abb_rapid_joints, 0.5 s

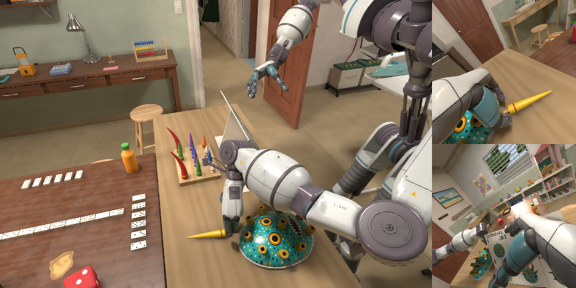R joints 52 108 -78 136 -147 -21 -76, 382 -282 1077, -1 91 -42, 100 2 1, 119, tips 21 -14 152, 30 130 154, 6 130 154. L joints 67 30 -75 97 31 -115 143, 662 154 815, 9 -1 -100, -11 -99 0, 21, tips 21 -29 153, 23 -87 155, 9 -54 93. Torso joints 525. Base. Camera 763 661 1541, -12 -79 -60, -98 18 -4
T_ROB_R: MoveAbsJ [52.1,107.6,-77.5,136.4,-147.3,-21.4,-76.3], vmax, fine, tool0;
T_ROB_R: g_MoveTo 119.0;
T_ROB_R: Set_thumb [21.4,-13.5,151.9];
T_ROB_R: Set_index [29.9,129.7,153.6];
T_ROB_R: Set_middle [5.8,130.3,154.5];
T_ROB_L: MoveAbsJ [67.4,30.1,-75.2,96.5,30.8,-115.1,142.9], vmax, fine, tool0;
T_ROB_L: g_MoveTo 21.4;
T_ROB_L: Set_thumb [21.2,-28.8,153.3];
T_ROB_L: Set_index [22.5,-86.9,154.7];
T_ROB_L: Set_middle [8.7,-54.4,93.2];
Set_torso [524.8];
Set_base [0.0,0.0,0.0];

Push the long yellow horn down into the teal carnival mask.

T_ROB_R: MoveAbsJ [52.1,107.6,-77.6,136.5,-147.2,-21.4,-76.4], vmax, fine, tool0;
T_ROB_R: Set_thumb [21.3,-13.4,152.0];
T_ROB_R: Set_index [30.0,129.5,153.6];
T_ROB_R: Set_middle [5.7,130.2,154.5];
T_ROB_L: MoveAbsJ [68.0,26.8,-75.3,88.2,29.6,-111.1,140.3], vmax, fine, tool0;
T_ROB_L: g_MoveTo 17.2;
T_ROB_L: Set_thumb [21.2,-33.3,153.3];
T_ROB_L: Set_index [22.5,-84.4,154.7];
T_ROB_L: Set_middle [8.7,-54.5,92.8];
